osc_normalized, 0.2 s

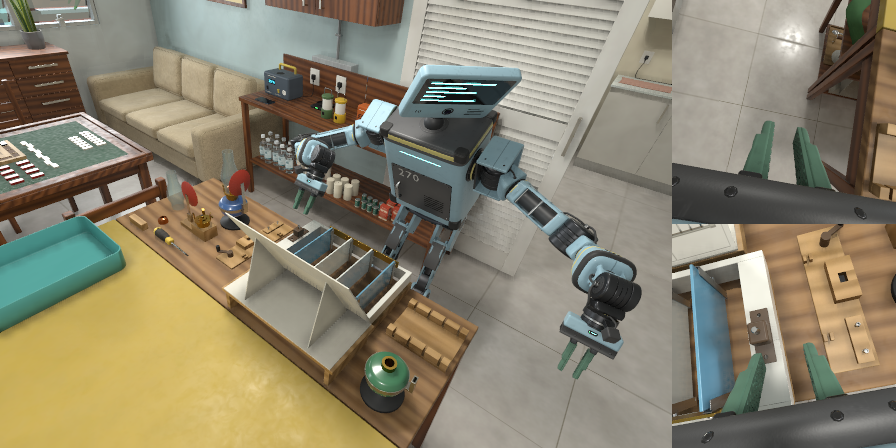R 500 -272 159, 54 0 -84, 1 -100 1, 42. L 577 662 191, 46 1 -89, 0 -100 0, 22. Base. Camera 1344 508 942, -65 -47 -59, -63 78 7

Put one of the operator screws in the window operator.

[-0.181, -0.169, -0.024, 0.000, 0.065, 0.013, 0.24, 0.000, 0.000, 0.000, 0.000, 0.000, 0.000, 0.60, 0.000, 0.000, 0.000]
